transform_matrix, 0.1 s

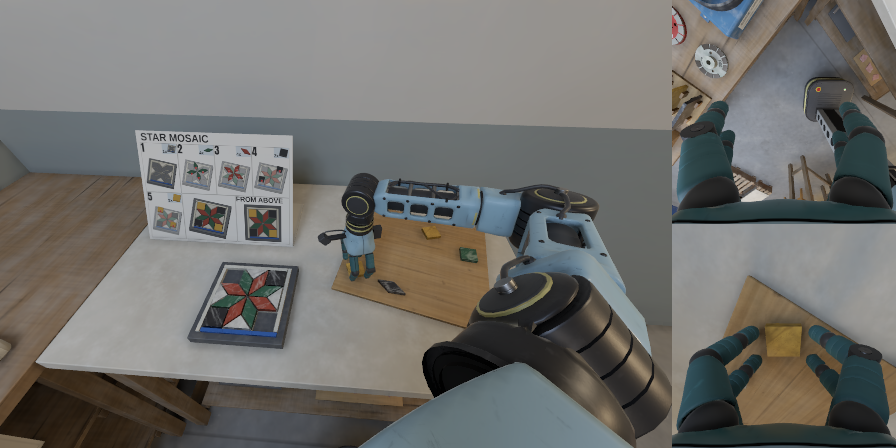R 404 -359 896, 0 0 -100, 89 -45 0, 51, tips 18 -33 131, 19 33 131, -19 34 131, -19 -34 131. L 353 441 1158, 0 0 -100, 0 -100 0, 112, tips 19 66 131, 19 -66 131, -19 -66 131, -19 66 131. Base. Head -40 44. Camera 115 -52 1443, 55 -46 -70, -64 -77 0
right matrix: 0.452 0.892 -0.004 0.404 0.892 -0.452 -0.002 -0.359 -0.003 -0.003 -1.000 0.896; gripper: 0.051; thumb: 0.018 -0.033 0.131; index: 0.019 0.033 0.131; middle: -0.019 0.034 0.131; ring: -0.019 -0.034 0.131
left matrix: 1.000 0.000 -0.002 0.353 0.000 -1.000 -0.001 0.441 -0.002 0.001 -1.000 1.158; gripper: 0.112; thumb: 0.019 0.066 0.131; index: 0.019 -0.066 0.131; middle: -0.019 -0.066 0.131; ring: -0.019 0.066 0.131
base: 0.000 0.000 0.000
head: -0.693 0.769

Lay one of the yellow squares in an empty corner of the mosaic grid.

right matrix: 0.452 0.892 -0.003 0.405 0.892 -0.452 -0.002 -0.360 -0.003 -0.002 -1.000 0.889; gripper: 0.042; thumb: 0.018 -0.028 0.131; index: 0.019 0.028 0.131; middle: -0.019 0.029 0.131; ring: -0.019 -0.029 0.131
left matrix: 1.000 0.000 -0.002 0.353 0.000 -1.000 -0.001 0.441 -0.002 0.001 -1.000 1.159
